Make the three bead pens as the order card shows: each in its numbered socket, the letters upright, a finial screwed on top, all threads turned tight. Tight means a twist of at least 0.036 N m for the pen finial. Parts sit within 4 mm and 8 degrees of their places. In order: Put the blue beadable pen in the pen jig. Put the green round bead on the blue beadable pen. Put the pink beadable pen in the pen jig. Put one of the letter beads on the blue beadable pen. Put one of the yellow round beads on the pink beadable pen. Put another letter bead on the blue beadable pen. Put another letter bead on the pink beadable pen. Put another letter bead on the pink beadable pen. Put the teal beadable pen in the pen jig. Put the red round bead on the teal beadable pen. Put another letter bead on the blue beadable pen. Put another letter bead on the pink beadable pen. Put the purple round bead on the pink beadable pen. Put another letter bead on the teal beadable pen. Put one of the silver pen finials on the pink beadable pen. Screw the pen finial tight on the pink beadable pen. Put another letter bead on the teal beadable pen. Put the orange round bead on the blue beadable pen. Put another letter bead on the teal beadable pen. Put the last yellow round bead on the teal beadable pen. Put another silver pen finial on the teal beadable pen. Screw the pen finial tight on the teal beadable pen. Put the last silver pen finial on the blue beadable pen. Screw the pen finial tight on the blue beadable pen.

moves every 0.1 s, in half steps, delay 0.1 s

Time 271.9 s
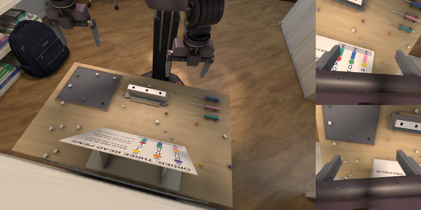C559 R435594369500600500600500501110e405505436 L529597339500600500600500501110e587513385

B508455521
B507460519
B506465517
B505470515
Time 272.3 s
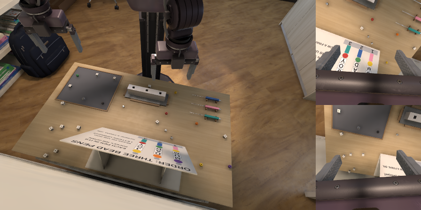C559 R421594359500600500600500508110e387505424 L517597336500600500600500508110e573513385

B504476512
B503482509
B502489505
B501495502
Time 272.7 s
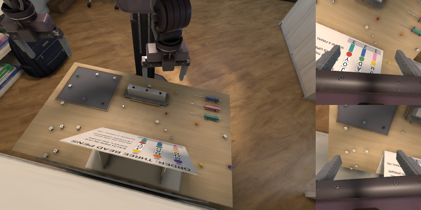C559 R414594354500600500599500512110e378505417 L512597334500600500599500512110e565513385

hold
hold
hold
hold
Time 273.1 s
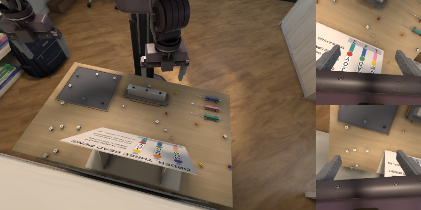C559 R414594353500600500599500512110e377505416 L511597333500600500599500512110e564513385

hold
hold
hold
hold
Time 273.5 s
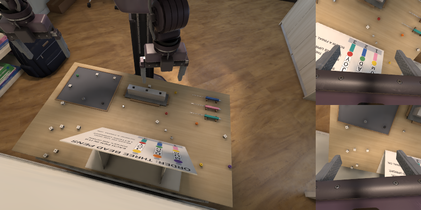C559 R414594353500600500599500512110e376505416 L511597333500600500599500512110e564513385

R503498504500500500460 L511506509502506500460
R500498502500500500460 L522516513506516497460e498494502
R500498502500500500460 L537530523512528496460e497490504
R503498504500500500460 L553540533515538494500e503496504
